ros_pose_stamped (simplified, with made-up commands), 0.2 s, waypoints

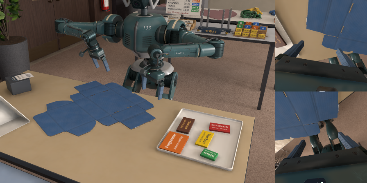R 256 -175 109, -20 21 -96, -42 -90 -11, 110. L 432 228 110, -1 -7 -100, -44 -90 7, 110. Base. Camera 1531 695 709, -80 -40 -45, -44 90 -1
right_pose: {position: {x: 0.2558, y: -0.1746, z: 0.1092}, orientation: {x: -0.967, y: 0.206, z: 0.123, w: 0.084}}
right_gripper: {position: 0.1100}
left_pose: {position: {x: 0.4318, y: 0.2284, z: 0.1100}, orientation: {x: 0.974, y: -0.223, z: 0.002, w: 0.035}}
left_gripper: {position: 0.1100}
base: {forward: 0.0000, left: 0.0000, turn_left: 0.000}

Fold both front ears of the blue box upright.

right_pose: {position: {x: 0.2475, y: -0.1789, z: 0.1107}, orientation: {x: -0.963, y: 0.221, z: 0.140, w: 0.068}}
left_pose: {position: {x: 0.4318, y: 0.2283, z: 0.1103}, orientation: {x: 0.974, y: -0.223, z: 0.002, w: 0.036}}
